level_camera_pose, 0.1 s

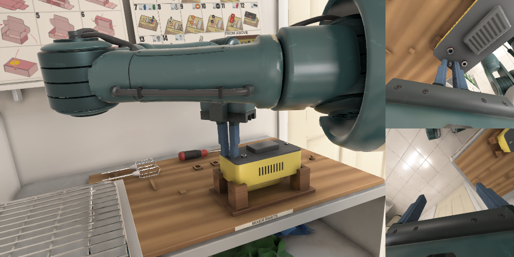R 485 -23 615, 0 100 0, -99 0 16, 110. L 65 199 551, 1 100 0, 78 -1 -62, 13. Base. Camera 1213, -2 25 97, 100 9 0
R621494404500600500401500516110 L516550388501600500578499438013 B500500500

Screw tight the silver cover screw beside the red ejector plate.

L516550388501600500599499485013
